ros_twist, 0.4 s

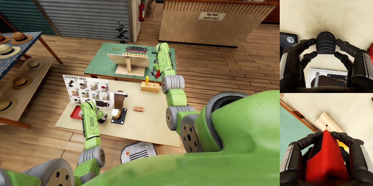R 637 -341 231, 0 0 -100, -33 94 0, 20, tips 20 -18 145, 18 18 145, -18 17 145, -18 -18 145. L 448 235 36, 0 0 -100, 30 95 0, 43, tips 18 28 146, 18 -31 146, -18 -31 146, -18 29 146. Base. Camera 102 -21 861, 52 -15 -84, -28 -96 0

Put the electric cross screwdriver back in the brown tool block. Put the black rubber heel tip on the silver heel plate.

right_twist: {linear: {x: 0.000, y: 0.000, z: 0.000}, angular: {x: 0.00, y: 0.00, z: 0.00}}
right_gripper: {position: 0.005}
right_thumb: {thumb_x: 0.000, thumb_y: 0.000, thumb_z: 0.000}
right_index: {index_x: 0.000, index_y: 0.000, index_z: 0.000}
right_middle: {middle_x: 0.000, middle_y: 0.000, middle_z: 0.000}
right_ring: {ring_x: 0.000, ring_y: 0.000, ring_z: 0.000}
left_twist: {linear: {x: 0.000, y: -0.001, z: 0.028}, angular: {x: 0.00, y: 0.00, z: 0.00}}
left_gripper: {position: 0.028}
left_thumb: {thumb_x: 0.000, thumb_y: 0.000, thumb_z: 0.000}
left_index: {index_x: 0.000, index_y: 0.000, index_z: 0.000}
left_middle: {middle_x: 0.000, middle_y: 0.000, middle_z: 0.000}
left_ring: {ring_x: 0.000, ring_y: 0.000, ring_z: 0.000}
cmd_vel: {linear: {x: 0.000, y: 0.000}, angular: {z: 0.000}}
